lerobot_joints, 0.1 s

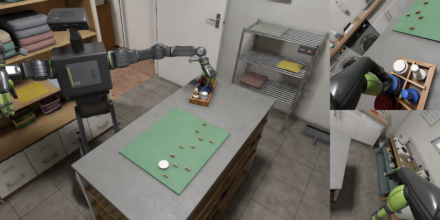R joints 125 64 -80 114 -88 97 -130, 410 -270 381, 0 0 -100, 100 0 0, 96, tips 15 -12 123, 21 106 124, 4 106 125, -13 107 122, -28 104 102. L joints 112 125 -97 70 99 -69 -44, 148 753 100, 1 1 -100, -97 -24 -1, 0, tips 16 -42 123, 24 -51 126, 6 -49 125, -10 -42 60, -22 -40 55. Torso joints 423. Base. Camera 1272 53 908, -74 26 -62, 34 94 0
{"right_j1.pos": 124.9, "right_j2.pos": 63.9, "right_j3.pos": -80.5, "right_j4.pos": 113.5, "right_j5.pos": -87.7, "right_j6.pos": 97.4, "right_j7.pos": -130.2, "right_grip.pos": 100, "right_thumb_x.pos": 14.9, "right_thumb_y.pos": -12.0, "right_thumb_z.pos": 123.1, "right_index_x.pos": 21.1, "right_index_y.pos": 105.6, "right_index_z.pos": 124.2, "right_middle_x.pos": 3.9, "right_middle_y.pos": 106.3, "right_middle_z.pos": 125.3, "right_ring_x.pos": -12.5, "right_ring_y.pos": 106.7, "right_ring_z.pos": 121.6, "right_little_x.pos": -28.1, "right_little_y.pos": 104.4, "right_little_z.pos": 102.2, "left_j1.pos": 112.1, "left_j2.pos": 124.6, "left_j3.pos": -96.6, "left_j4.pos": 70.1, "left_j5.pos": 99.3, "left_j6.pos": -68.5, "left_j7.pos": -44.3, "left_grip.pos": 0, "left_thumb_x.pos": 15.9, "left_thumb_y.pos": -41.6, "left_thumb_z.pos": 123.4, "left_index_x.pos": 24.1, "left_index_y.pos": -50.6, "left_index_z.pos": 125.8, "left_middle_x.pos": 5.9, "left_middle_y.pos": -49.3, "left_middle_z.pos": 124.8, "left_ring_x.pos": -9.6, "left_ring_y.pos": -41.8, "left_ring_z.pos": 60.2, "left_little_x.pos": -21.5, "left_little_y.pos": -40.3, "left_little_z.pos": 54.6, "t1.pos": 422.5, "forward.pos": 0.0, "left.pos": 0.0, "turn_left.pos": 0.0}

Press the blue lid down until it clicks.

{"right_j1.pos": 124.9, "right_j2.pos": 63.9, "right_j3.pos": -80.5, "right_j4.pos": 113.5, "right_j5.pos": -87.7, "right_j6.pos": 97.4, "right_j7.pos": -130.2, "right_grip.pos": 100, "right_thumb_x.pos": 14.9, "right_thumb_y.pos": -12.0, "right_thumb_z.pos": 123.1, "right_index_x.pos": 21.1, "right_index_y.pos": 105.6, "right_index_z.pos": 124.2, "right_middle_x.pos": 3.9, "right_middle_y.pos": 106.3, "right_middle_z.pos": 125.3, "right_ring_x.pos": -12.6, "right_ring_y.pos": 106.7, "right_ring_z.pos": 121.6, "right_little_x.pos": -28.2, "right_little_y.pos": 104.3, "right_little_z.pos": 102.2, "left_j1.pos": 112.3, "left_j2.pos": 124.7, "left_j3.pos": -97.0, "left_j4.pos": 70.1, "left_j5.pos": 99.3, "left_j6.pos": -68.2, "left_j7.pos": -44.4, "left_grip.pos": 0, "left_thumb_x.pos": 16.0, "left_thumb_y.pos": -43.8, "left_thumb_z.pos": 122.6, "left_index_x.pos": 23.7, "left_index_y.pos": -48.8, "left_index_z.pos": 124.8, "left_middle_x.pos": 6.0, "left_middle_y.pos": -49.1, "left_middle_z.pos": 124.5, "left_ring_x.pos": -10.1, "left_ring_y.pos": -41.6, "left_ring_z.pos": 59.4, "left_little_x.pos": -20.8, "left_little_y.pos": -40.0, "left_little_z.pos": 54.2, "t1.pos": 422.5, "forward.pos": 0.0, "left.pos": 0.0, "turn_left.pos": 0.0}
